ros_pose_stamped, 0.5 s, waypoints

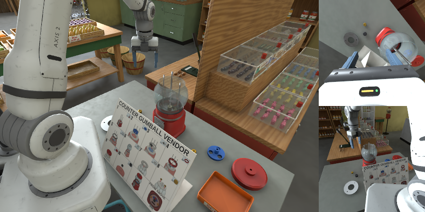R 450 343 368, -1 0 -100, 91 -42 -1, 84. Base. Camera 191 -361 722, 34 70 -63, 91 -42 2
pose: {position: {x: 0.4502, y: 0.3434, z: 0.3684}, orientation: {x: -0.844, y: -0.537, z: 0.003, w: 0.003}}
gripper: {position: 0.0838}
base: {forward: 0.0000, left: 0.0000, turn_left: 0.000}

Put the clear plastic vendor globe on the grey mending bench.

pose: {position: {x: 0.5405, y: 0.2462, z: 0.3910}, orientation: {x: -0.842, y: -0.540, z: -0.001, w: 0.003}}
base: {forward: 0.0001, left: 0.0000, turn_left: 0.000}
